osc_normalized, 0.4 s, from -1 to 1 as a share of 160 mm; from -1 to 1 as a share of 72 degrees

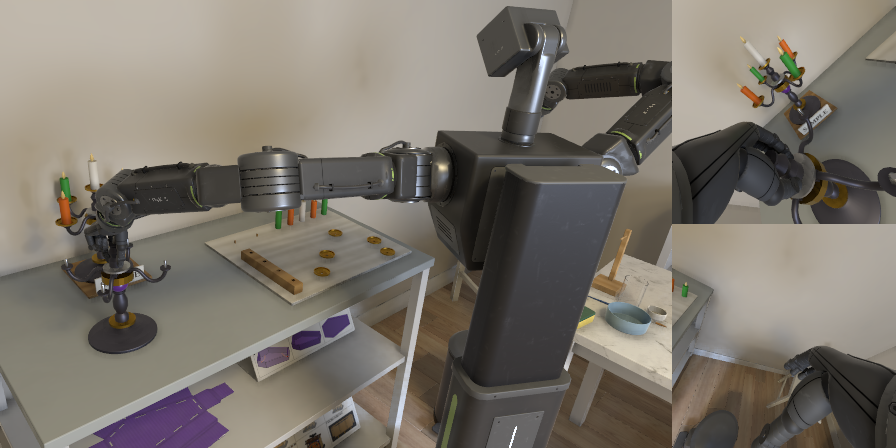R 482 -300 1184, 0 0 -100, 100 0 0, 81, tips 13 -10 103, 18 89 104, 3 90 105, -11 90 102, -24 88 86. L 187 763 1005, -1 -1 -100, -85 -53 1, 19, tips 15 -24 104, 20 -56 105, 5 -54 104, -8 -34 48, -18 -34 44. Base. Camera -803 594 1543, 87 -25 -42, -24 -97 9

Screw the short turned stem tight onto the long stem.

[0.000, 0.004, 0.001, 0.000, 0.000, 0.000, -1.00, 0.000, 0.000, 0.000, 0.000, 0.000, 0.000, 0.000, 0.000, 0.000, 0.000, 0.000, 0.000, 0.000, 0.000, 0.000, 0.002, -0.001, -0.006, 0.000, -0.001, -0.298, 0.48, 0.012, 0.118, 0.038, 0.012, -0.075, 0.018, 0.002, -0.048, 0.015, 0.000, 0.001, 0.007, 0.000, 0.000, 0.000, 0.000, 0.000, 0.000]
